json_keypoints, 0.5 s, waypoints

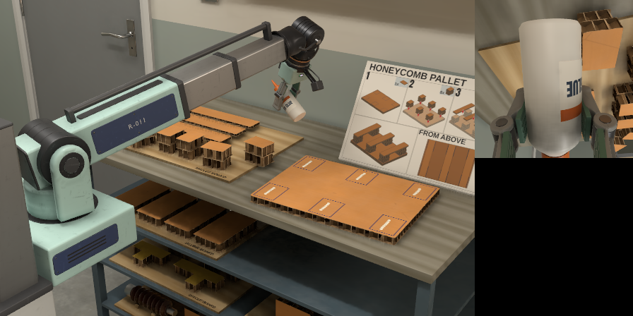R 777 -84 180, 6 35 -93, -99 17 0, 41. Camera -731 -1151 843, 70 58 -41, 63 -78 -2
{"arm": {"points": [769.7, -126.4, 292.4, 807.1, -89.3, 180.3, 746.8, -78.9, 180.3]}}

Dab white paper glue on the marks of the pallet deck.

{"arm": {"points": [789.2, -87.8, 199.6, 814.6, 14.2, 135.8, 761.6, 13.8, 136.1]}}
